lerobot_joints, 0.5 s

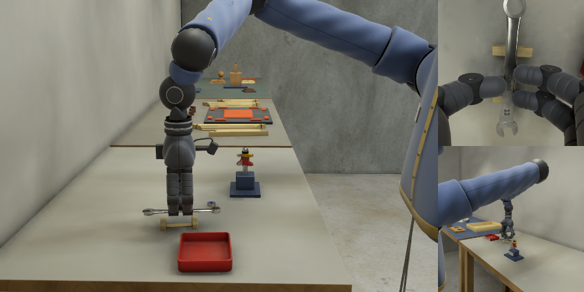R joints 114 1 -111 95 -68 22 81, 696 190 37, 0 -1 -100, -23 97 -1, 6, tips 0 -16 159, 15 12 160, -15 12 160. Torso joints 563. Base. Camera 447 1229 440, 15 -96 -23, -99 -15 -1
{"j1.pos": 114.0, "j2.pos": 0.9, "j3.pos": -110.5, "j4.pos": 95.1, "j5.pos": -68.4, "j6.pos": 22.0, "j7.pos": 80.9, "grip.pos": 4, "thumb_x.pos": 0.0, "thumb_y.pos": -16.5, "thumb_z.pos": 159.1, "index_x.pos": 15.2, "index_y.pos": 11.8, "index_z.pos": 160.4, "middle_x.pos": -15.2, "middle_y.pos": 11.8, "middle_z.pos": 160.5, "t1.pos": 562.8, "forward.pos": 0.0, "left.pos": 0.0, "turn_left.pos": 0.0}

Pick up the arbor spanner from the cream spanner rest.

{"j1.pos": 114.2, "j2.pos": 0.9, "j3.pos": -110.4, "j4.pos": 95.1, "j5.pos": -68.5, "j6.pos": 22.1, "j7.pos": 80.9, "grip.pos": 0, "thumb_x.pos": 0.0, "thumb_y.pos": -7.4, "thumb_z.pos": 154.1, "index_x.pos": 15.2, "index_y.pos": 3.8, "index_z.pos": 156.5, "middle_x.pos": -15.2, "middle_y.pos": 3.8, "middle_z.pos": 156.5, "t1.pos": 562.8, "forward.pos": 0.0, "left.pos": 0.0, "turn_left.pos": 0.0}
